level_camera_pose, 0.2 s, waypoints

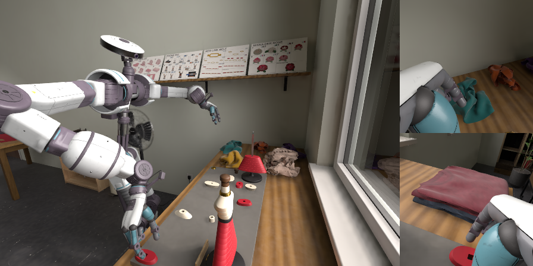R -194 513 510, 36 92 -14, -36 0 -93, 36, tips 22 19 153, 21 97 155, 8 55 93. L 120 255 1353, 36 92 -14, -37 0 -93, 43, tips 22 -14 153, 22 -101 155, 9 -54 93. Base. Camera 1378, -1 25 97, 100 4 0
R451628378536592486464500407036t500500500i500500500m500500500 L530564588536592486463500407043t500500500i500500500m500500500 B500500500

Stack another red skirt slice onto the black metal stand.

R448631375536592486464500407036t499499500m500499500
